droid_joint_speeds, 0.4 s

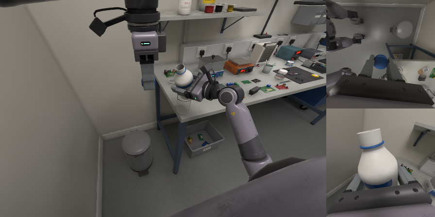R joints 16 19 3 115 -135 54 -43, 562 -243 1042, 89 41 -18, 45 -77 45, 76. L joints 124 -15 -109 50 -47 92 141, 443 -85 1141, 0 0 -100, 99 -16 0, 36. Torso joints 390. Camera 138 -26 1320, 70 -23 -68, -31 -95 0

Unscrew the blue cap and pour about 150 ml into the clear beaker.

[0.17, 0.34, 0.02, -0.57, 0.24, -0.47, -0.74, 0.29, 0.00, 0.00, 0.00, 0.00, 0.00, 0.00, 0.00, 0.72, 0.000]
